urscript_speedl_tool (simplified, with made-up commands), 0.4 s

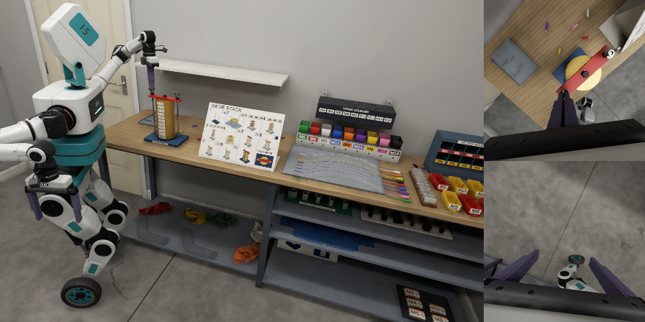R -601 713 847, 0 100 0, -100 0 1, 128. L -472 440 1666, 0 100 0, 61 0 -79, 3. Base. Camera 750, 3 46 89, 100 -7 0

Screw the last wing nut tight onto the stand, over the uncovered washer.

right: speedl(in_tool([0.000, 0.000, 0.000, 0.00, 0.00, 0.00]), a=5)
right: rq_move(0)
left: speedl(in_tool([0.000, 0.000, -0.002, 0.00, -0.01, 2.08]), a=5)
left: rq_move(255)
set_base([0.000, 0.000, 0.000])
